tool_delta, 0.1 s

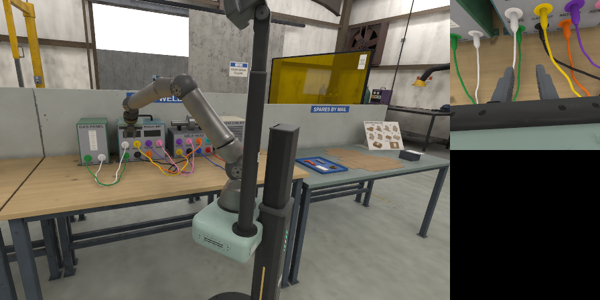R -500 324 1282, -27 82 51, 92 5 40, 31. Base. Camera 530, 1 28 96, 100 -5 0

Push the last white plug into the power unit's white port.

R469520461498499498500 B500500500
